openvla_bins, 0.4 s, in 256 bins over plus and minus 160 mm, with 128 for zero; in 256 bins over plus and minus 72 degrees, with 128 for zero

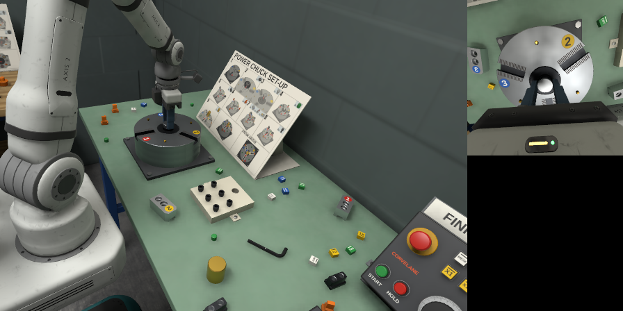R -205 -105 973, -12 81 58, 45 56 -69, 31. Base. Camera 1474, 12 -81 -58

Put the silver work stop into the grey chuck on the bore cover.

128 128 128 128 128 128 99 128 128 128
